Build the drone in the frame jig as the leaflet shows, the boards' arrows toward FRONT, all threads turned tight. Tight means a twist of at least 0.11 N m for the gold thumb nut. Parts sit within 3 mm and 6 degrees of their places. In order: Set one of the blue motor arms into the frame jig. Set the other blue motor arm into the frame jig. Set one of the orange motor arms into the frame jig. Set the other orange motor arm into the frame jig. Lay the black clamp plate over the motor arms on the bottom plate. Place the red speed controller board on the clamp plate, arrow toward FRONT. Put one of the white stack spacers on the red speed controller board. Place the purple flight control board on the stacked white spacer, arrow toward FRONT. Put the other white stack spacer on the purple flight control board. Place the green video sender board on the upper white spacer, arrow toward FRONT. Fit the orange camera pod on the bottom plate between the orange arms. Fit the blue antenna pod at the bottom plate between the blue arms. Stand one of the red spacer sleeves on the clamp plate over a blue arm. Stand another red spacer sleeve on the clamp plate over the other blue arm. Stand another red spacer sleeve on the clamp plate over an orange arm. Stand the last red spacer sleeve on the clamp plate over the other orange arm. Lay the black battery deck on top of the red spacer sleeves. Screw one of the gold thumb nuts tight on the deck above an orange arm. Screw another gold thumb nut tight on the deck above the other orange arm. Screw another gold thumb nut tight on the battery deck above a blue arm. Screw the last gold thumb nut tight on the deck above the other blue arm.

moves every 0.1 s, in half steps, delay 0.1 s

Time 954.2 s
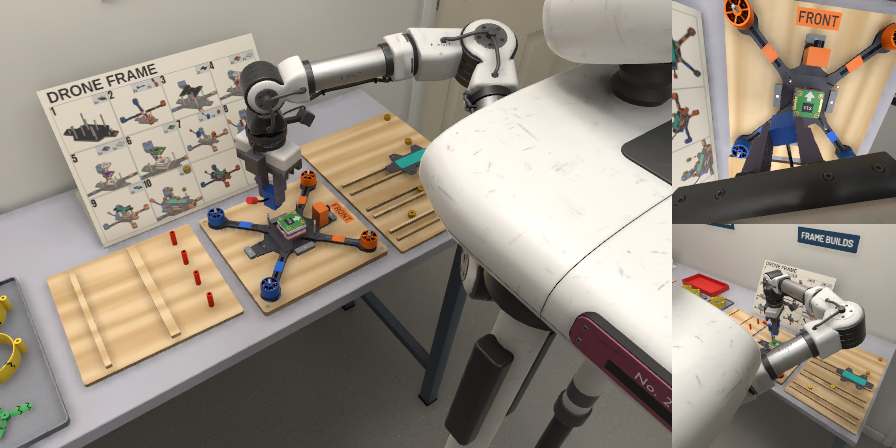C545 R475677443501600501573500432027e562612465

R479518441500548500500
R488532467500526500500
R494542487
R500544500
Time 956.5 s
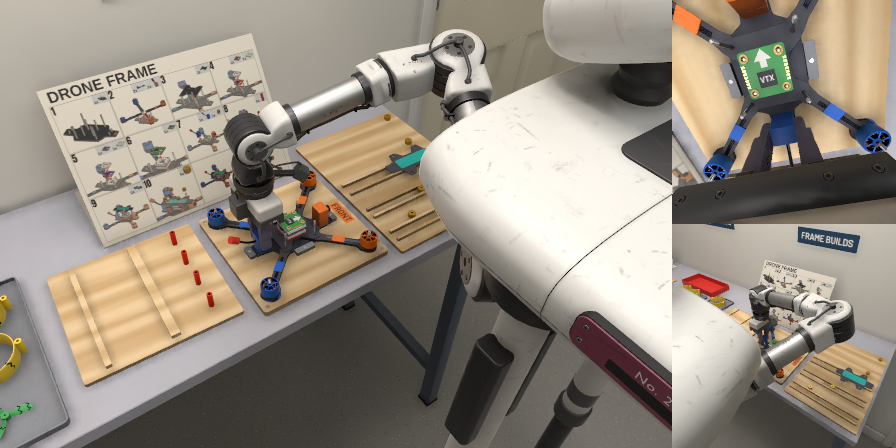C545 R472692435501600501556500417027e555617466

hold
R500498500
R500478500
R500456500
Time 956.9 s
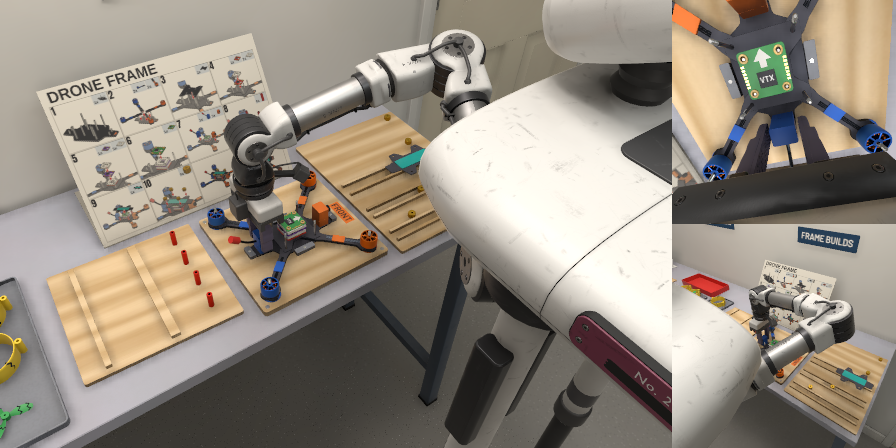C545 R472692434501600501556500417035e555616466

R496442499500498500500
R488440498500494500500
R457450490500482500500
R423464477500468500483
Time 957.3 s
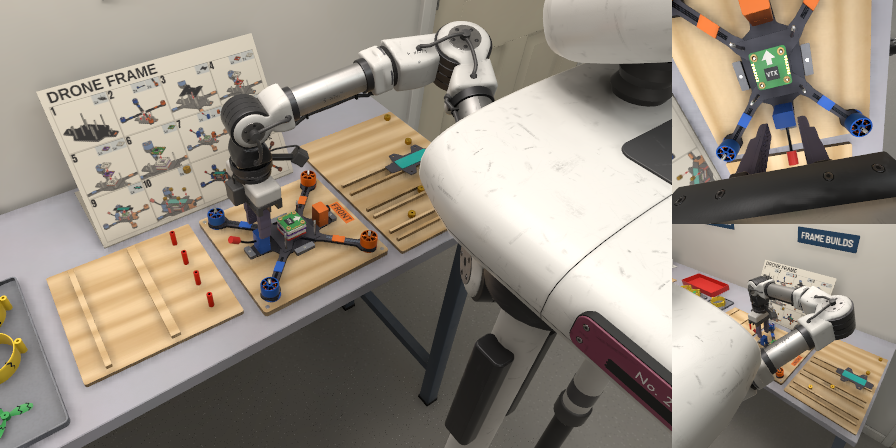C545 R470680434501600501558500419035e553611464

R394482468498456500500
R380498465498450500500e384532478
R388514468500454502500
R407528474500462502500
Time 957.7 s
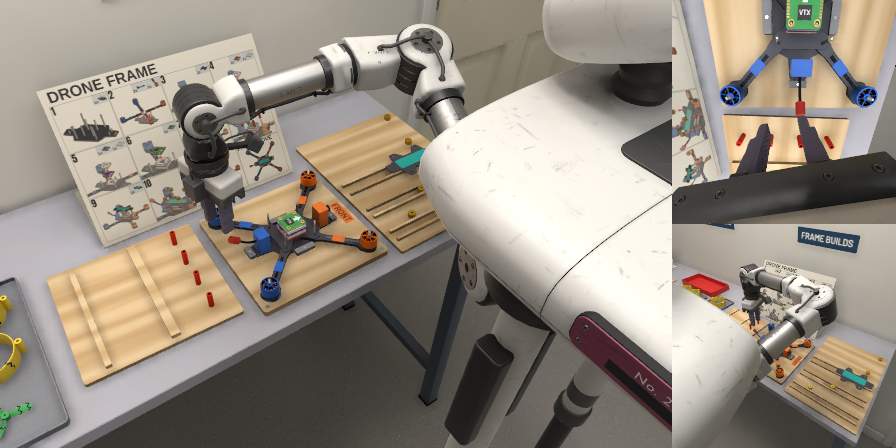C545 R449677428501600500580499441035e531616460

R440534484502474502500
R469532492500486502500
R488522498
hold
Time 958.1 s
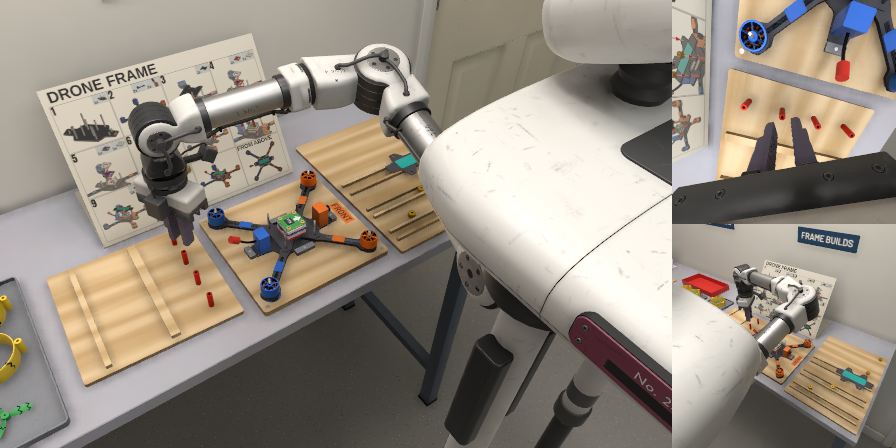C545 R438683425500600500589500454018e523620457

R500502500
hold
hold
hold
R500524502
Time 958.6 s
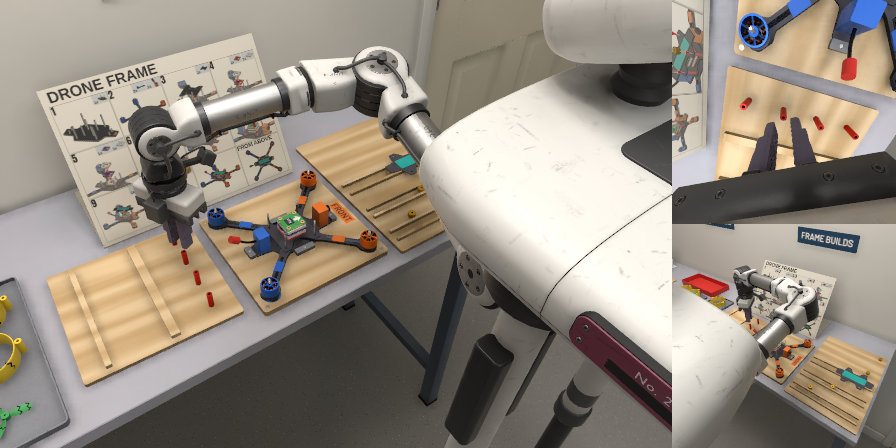C545 R438684425500600500589500454018e523621457

R500544502
R500552500
R500542500502498500482
R500526500
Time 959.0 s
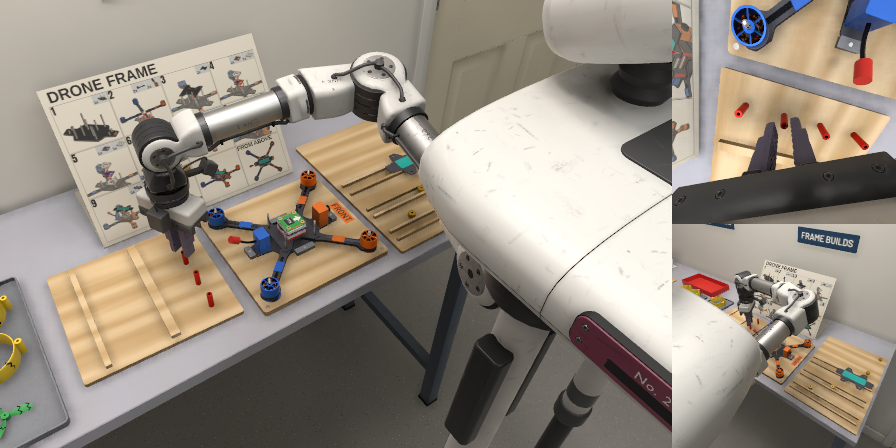C545 R438692425500600500589500454018e522625458

R500510500500500500500
hold
hold
hold
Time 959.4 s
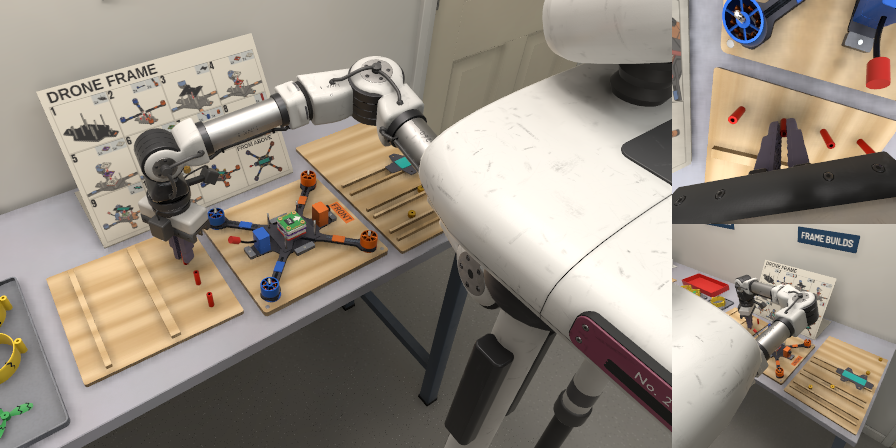C545 R438694425500600500589500454009e522625458

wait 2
R500478500
R502454500
R508424502
R522412504
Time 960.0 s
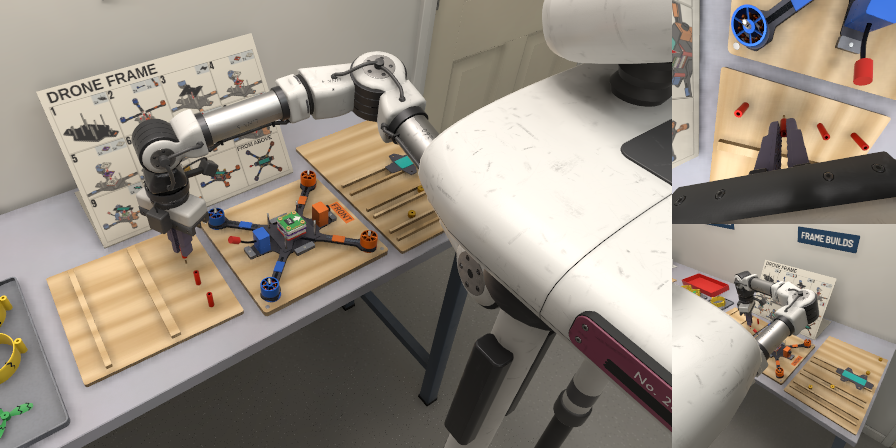C545 R439686425500600500589500454009e523621458

R549420509
R579444513500498500500
R604470518e598482531
R616490520498498498500e610494533
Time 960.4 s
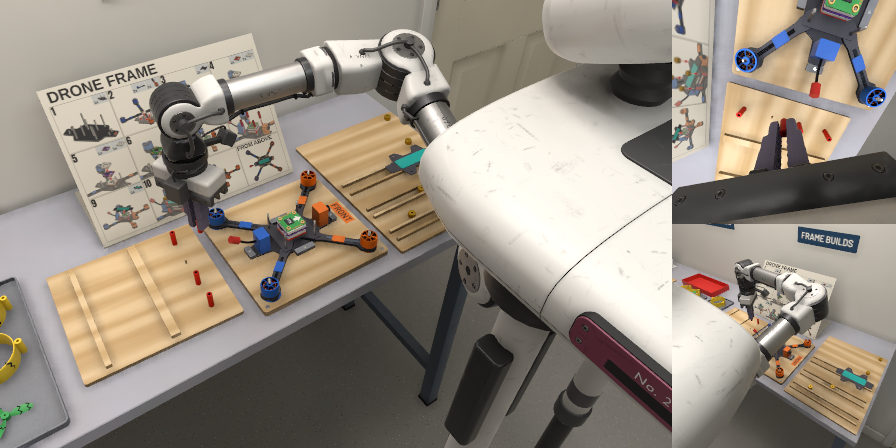C545 R453673428499600500589501455009e537614461

R622504521498498498500e615500528
R618510521e616500520
R603516518498498500500e603508514
R581522513e582512508
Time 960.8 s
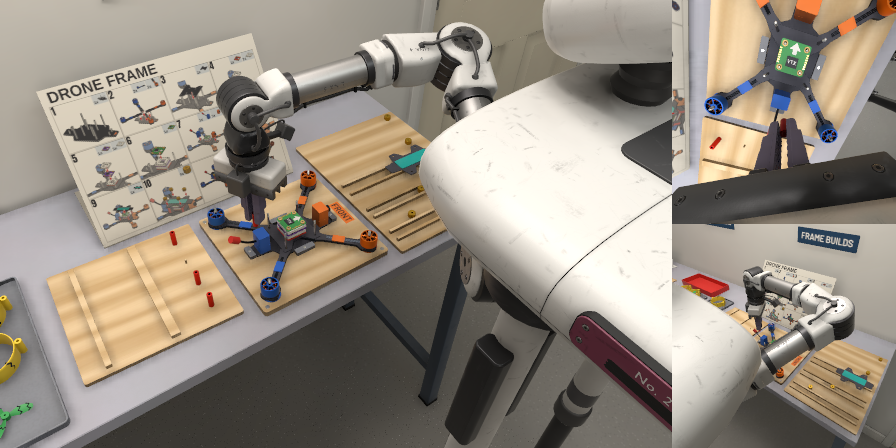C545 R476675432499600500590501456009e560614465

R553528508500498498500e552514506
R530526504
R510516500
R502506500
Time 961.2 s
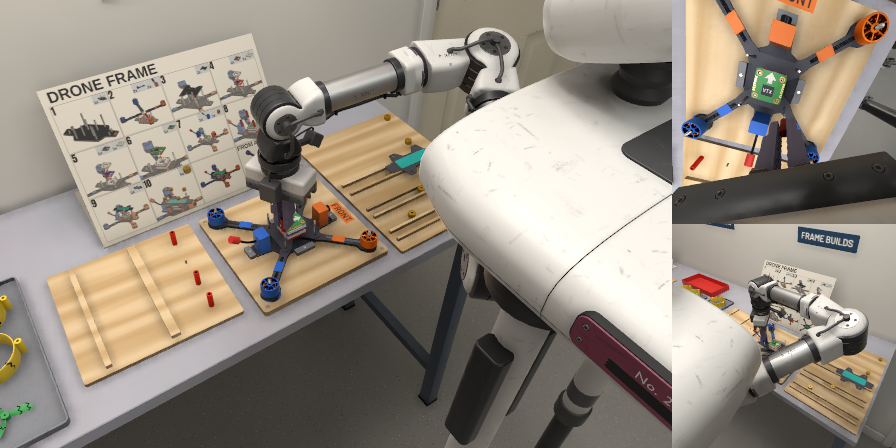C545 R484679433500600500590500457009e567616466

hold
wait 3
R500502500
R500504502
R500508502
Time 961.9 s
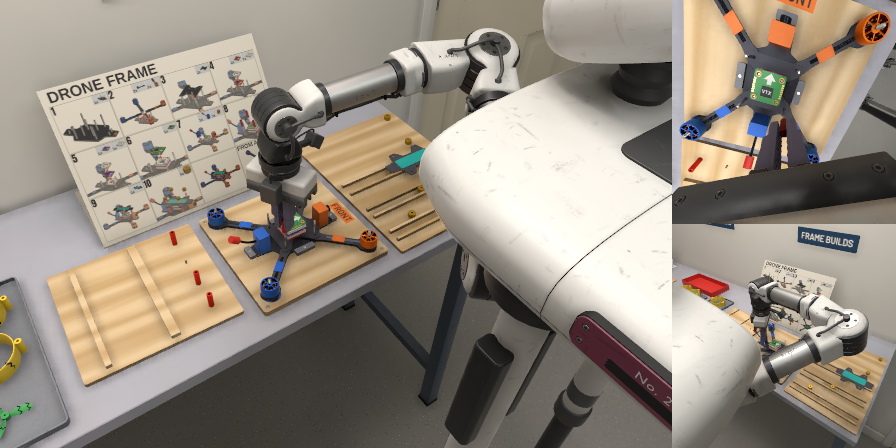C545 R484680433500600500590500457009e567616466

R500510500
R500512498
R500512500
R500512500
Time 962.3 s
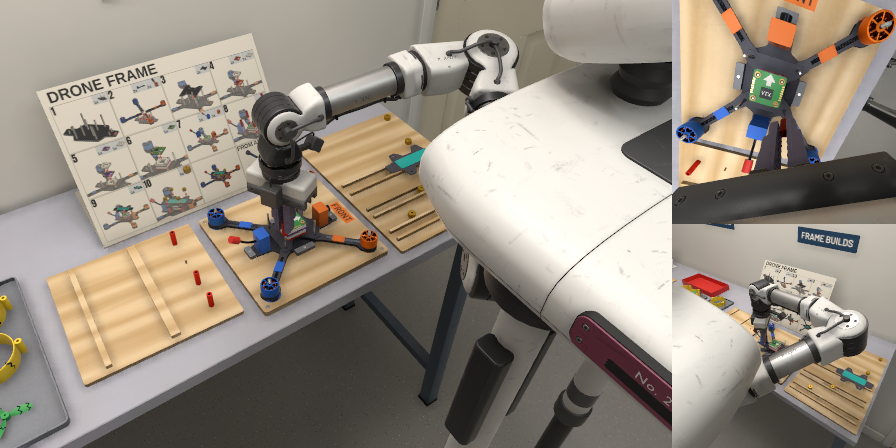C545 R484682433500600500590500457009e567617466

R500512500
R500512500
R500512500
R500512500
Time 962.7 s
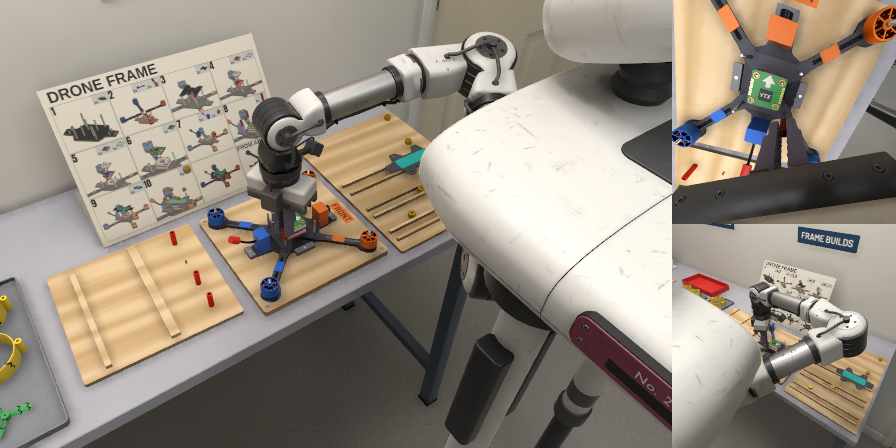C545 R484684433500600500590500457009e567618467

R500512500
R500512500
R500512500
R500512500
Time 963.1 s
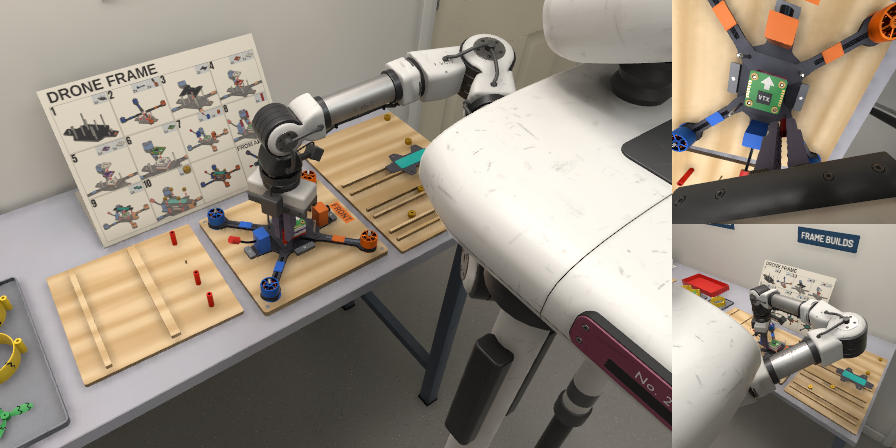C545 R484687433500600500590500457009e567619467

R500512500
R500512498
R500512498
R500512500
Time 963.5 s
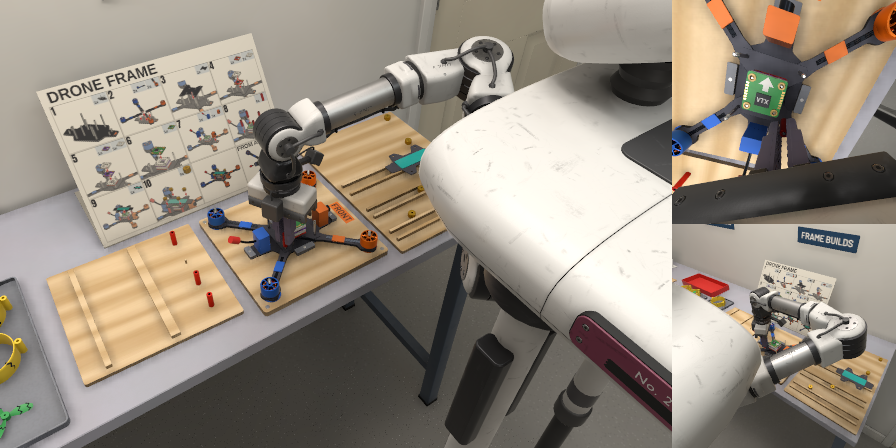C545 R484689433500600500590500457009e566620467

R500510500
R500506500
hold
hold
R500502500500500500510
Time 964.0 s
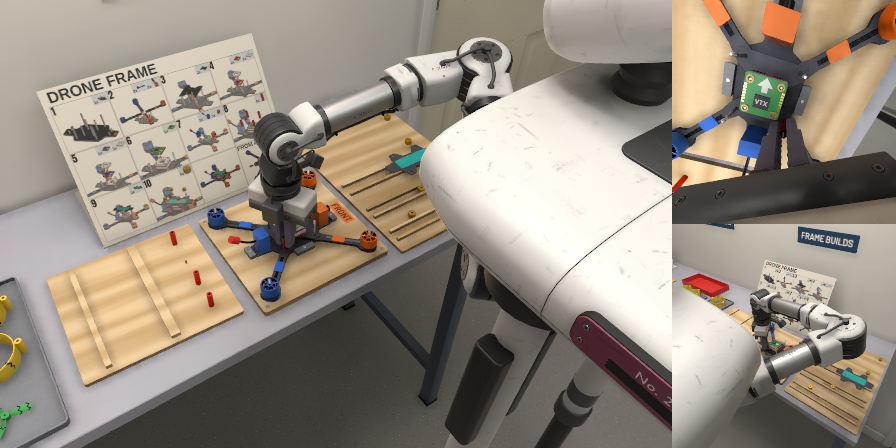C545 R484690433500600500590500457009e566621467

R500502500500500500508
hold
R500502500
R500492500
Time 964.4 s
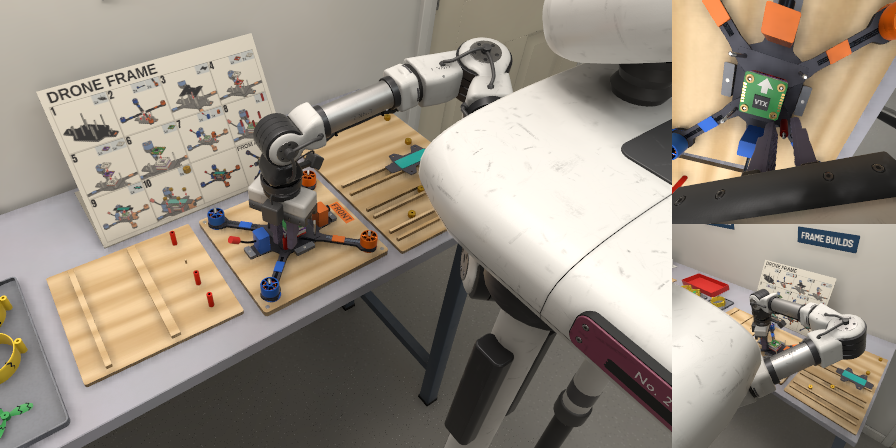C545 R484691433500600500590500457017e566621467

R500468500
R493446497500496500500
R474438487500486500500
R448446474500470500500
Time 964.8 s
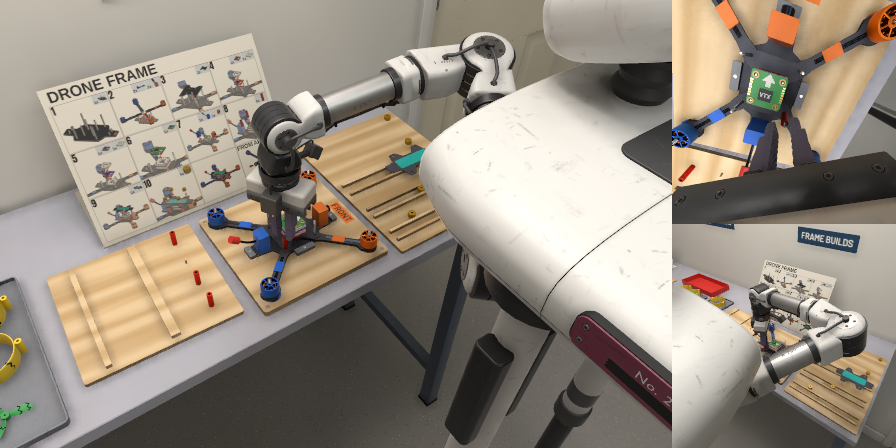C545 R482682432500600500592500460017e565617466

R417464458500452500500
R392482445500438500503e374510486
R381496439500432500500e362522478
R387508440500436500500
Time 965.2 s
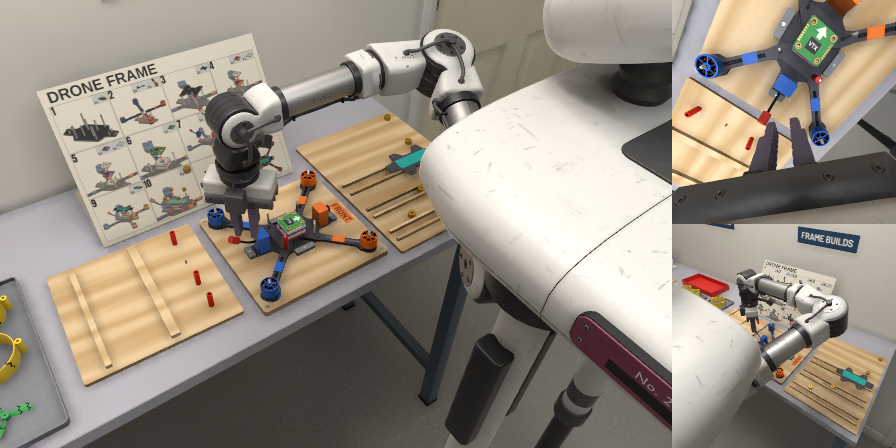C545 R465677423500600500600500493017e549616465

R404520449500444500500
R428528462500458502503
R457534478500476502500
R481530490500490502500
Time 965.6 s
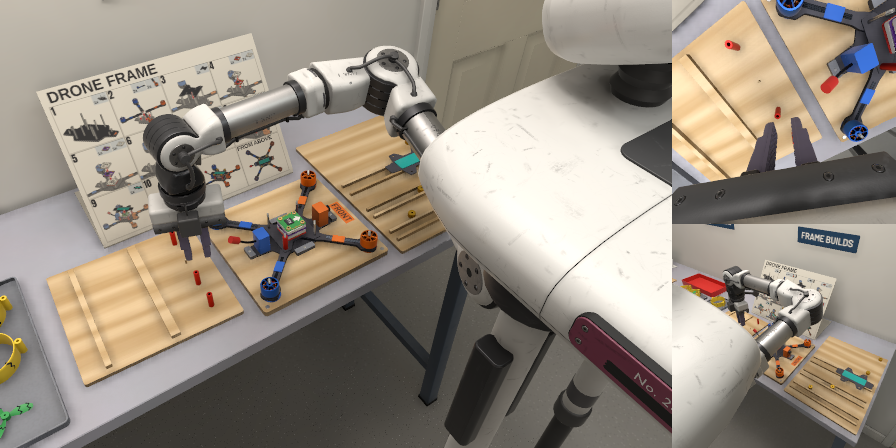C545 R447681414501600500596500528020e526621459

hold
hold
R500500500500500500500
hold
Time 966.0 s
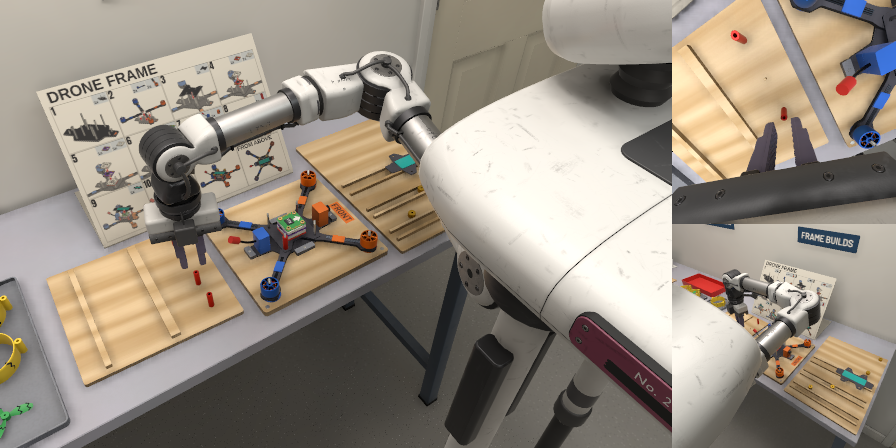C545 R446684413500600500595500530020e524623459

R500506500
R500520500
R502532500
R500538500
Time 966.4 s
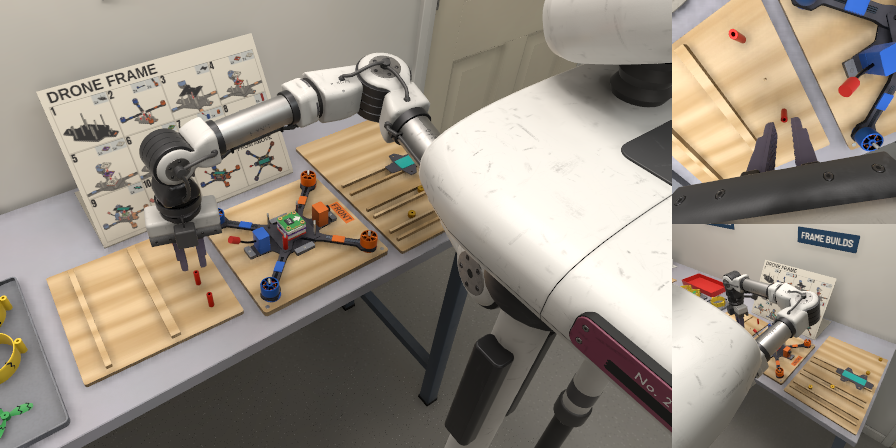C545 R446686413500600500595500530020e524624459

R500536502
R500530500
R500522500500500500481
R500510500
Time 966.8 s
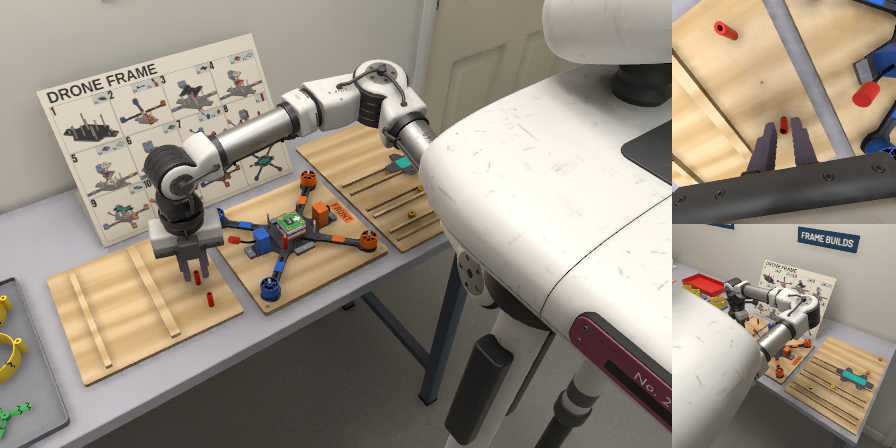C545 R446694413500600500595500530020e523628459

hold
hold
R500500500
hold
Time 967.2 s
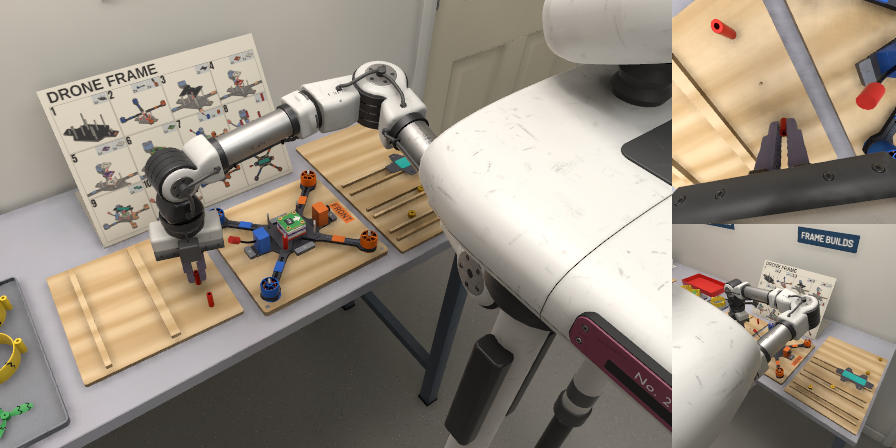C545 R446694413500600500595500530009e523628459

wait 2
R500480500
R500456502
R505428507500496500500
R511416514500492500500
R528420532500482500500e540472512
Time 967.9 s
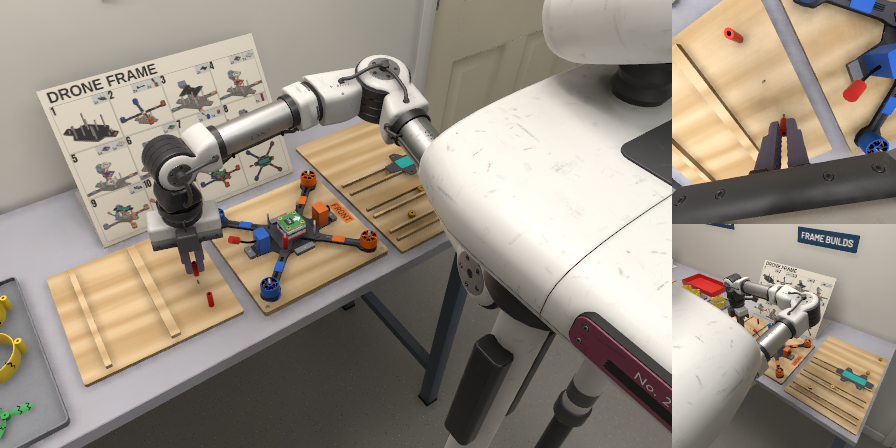C545 R446684414500600500595500532009e526622459

R545440551500472500500e561488524
R563468573498460500500
R575488588498454498500
R580502591500454498500
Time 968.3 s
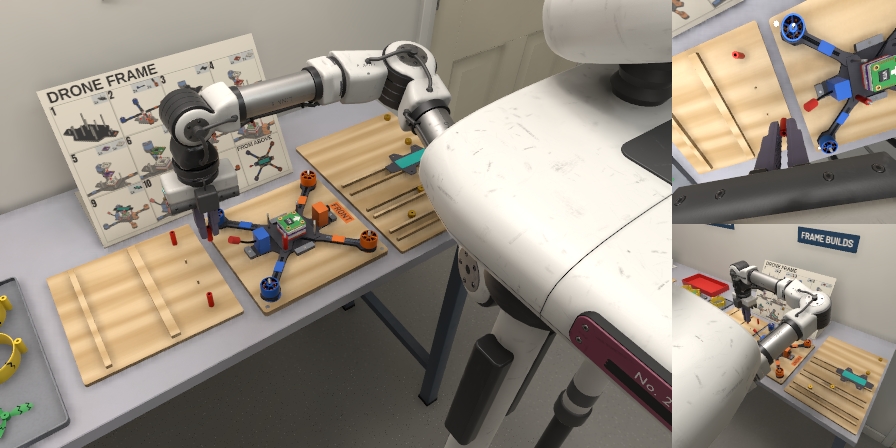C545 R457673426500600499585501552009e541621465

R577508586500458500500
R565516574500466500500
R551522561500476498500
R531526539500486498500
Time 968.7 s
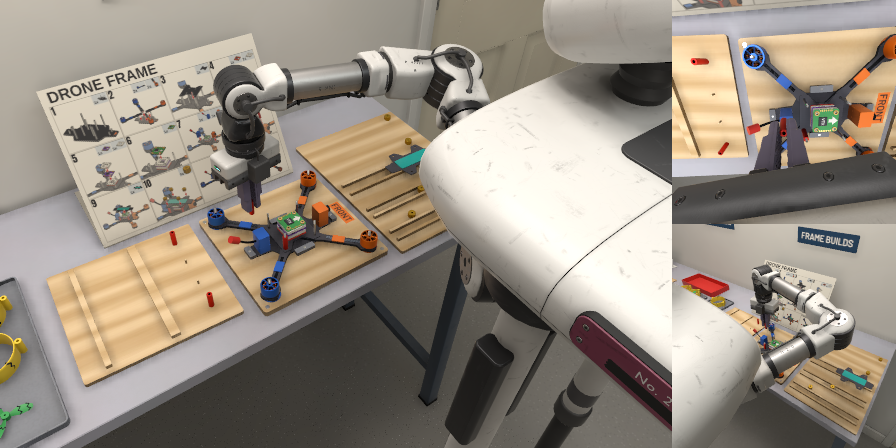C545 R471675442500600499568501573009e559626468

R517524519
R505516507500498500500
hold
hold
